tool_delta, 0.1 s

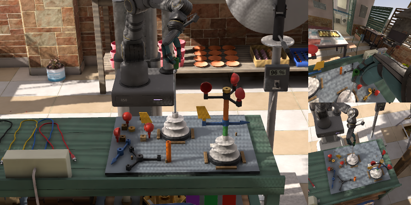R 55 704 1751, 27 88 -39, -83 1 -55, 11, tips 12 26 105, 18 49 106, 4 48 105. Base. Camera 1891, -1 45 89, 100 3 0

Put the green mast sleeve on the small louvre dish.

R495504500500499501489t502510497i499491497m500497499 B500500500
